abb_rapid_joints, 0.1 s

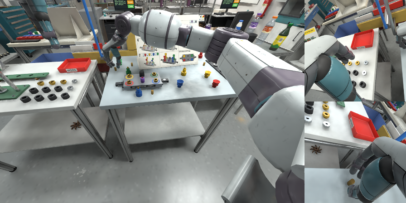R joints 123 51 -81 85 84 -60 6, 906 -277 42, 0 0 -100, 88 47 0, 25, tips 22 35 153, 34 81 155, 9 81 154. L joints 138 24 -74 99 68 -98 70, 768 -45 265, 0 0 -100, -100 0 0, 119, tips 22 14 152, 30 -130 154, 6 -130 154. Torso joints 283. Base. Camera 240 -51 375, 55 -44 -71, -62 -78 0
T_ROB_R: MoveAbsJ [123.1,50.9,-81.4,84.6,83.6,-59.5,6.4], vmax, fine, tool0;
T_ROB_R: g_MoveTo 25.2;
T_ROB_R: Set_thumb [21.6,35.3,152.8];
T_ROB_R: Set_index [33.5,80.9,154.6];
T_ROB_R: Set_middle [9.1,81.0,154.0];
T_ROB_L: MoveAbsJ [138.3,24.2,-73.9,98.7,68.5,-98.3,69.7], vmax, fine, tool0;
T_ROB_L: g_MoveTo 119.0;
T_ROB_L: Set_thumb [21.5,13.5,151.9];
T_ROB_L: Set_index [29.9,-129.7,153.6];
T_ROB_L: Set_middle [5.8,-130.2,154.5];
Set_torso [283.3];
Set_base [0.0,0.0,0.0];

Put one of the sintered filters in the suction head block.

T_ROB_R: MoveAbsJ [122.1,50.9,-81.4,84.7,83.0,-58.7,6.6], vmax, fine, tool0;
T_ROB_R: g_MoveTo 25.1;
T_ROB_R: Set_thumb [21.5,36.3,152.8];
T_ROB_R: Set_index [33.6,80.3,154.8];
T_ROB_R: Set_middle [9.1,80.0,154.0];
